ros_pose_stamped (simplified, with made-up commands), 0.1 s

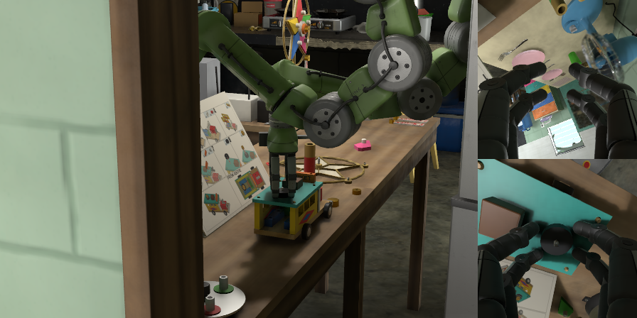R 370 80 121, -1 0 -100, -65 76 1, 38, tips 19 -28 146, 18 26 147, -18 26 147, -18 -27 147. L 574 340 323, 68 20 -71, 13 92 38, 25, tips 18 20 147, 18 -21 147, -18 -20 146, -18 20 147. Base. Camera -640 1465 677, 61 -74 -27, -77 -63 -1
right_pose: {position: {x: 0.3703, y: 0.0804, z: 0.1215}, orientation: {x: 0.345, y: -0.938, z: -0.001, w: 0.006}}
right_gripper: {position: 0.0382}
right_thumb: {thumb_x: 0.0186, thumb_y: -0.0281, thumb_z: 0.1462}
right_index: {index_x: 0.0184, index_y: 0.0261, index_z: 0.1465}
right_middle: {middle_x: -0.0184, middle_y: 0.0263, middle_z: 0.1470}
right_ring: {ring_x: -0.0184, ring_y: -0.0265, ring_z: 0.1467}
left_pose: {position: {x: 0.5739, y: 0.3398, z: 0.3226}, orientation: {x: 0.132, y: 0.914, z: 0.158, w: 0.349}}
left_gripper: {position: 0.0250}
left_thumb: {thumb_x: 0.0184, thumb_y: 0.0203, thumb_z: 0.1469}
left_index: {index_x: 0.0184, index_y: -0.0207, index_z: 0.1467}
left_middle: {middle_x: -0.0184, middle_y: -0.0205, middle_z: 0.1462}
left_ring: {ring_x: -0.0184, ring_y: 0.0204, ring_z: 0.1466}
base: {forward: 0.0000, left: 0.0000, turn_left: 0.000}

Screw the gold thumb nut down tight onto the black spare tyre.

right_pose: {position: {x: 0.3706, y: 0.0786, z: 0.1391}, orientation: {x: 0.343, y: -0.939, z: -0.005, w: -0.001}}
right_gripper: {position: 0.0408}
right_thumb: {thumb_x: 0.0186, thumb_y: -0.0291, thumb_z: 0.1461}
right_index: {index_x: 0.0184, index_y: 0.0281, index_z: 0.1465}
right_middle: {middle_x: -0.0184, middle_y: 0.0289, middle_z: 0.1469}
right_ring: {ring_x: -0.0184, ring_y: -0.0286, ring_z: 0.1466}
left_pose: {position: {x: 0.5738, y: 0.3398, z: 0.3226}, orientation: {x: 0.132, y: 0.914, z: 0.158, w: 0.349}}
left_gripper: {position: 0.0251}
left_thumb: {thumb_x: 0.0184, thumb_y: 0.0206, thumb_z: 0.1465}
left_index: {index_x: 0.0184, index_y: -0.0214, index_z: 0.1468}
left_middle: {middle_x: -0.0184, middle_y: -0.0197, middle_z: 0.1462}
left_ring: {ring_x: -0.0184, ring_y: 0.0204, ring_z: 0.1469}
base: {forward: -0.0001, left: -0.0001, turn_left: 0.000}
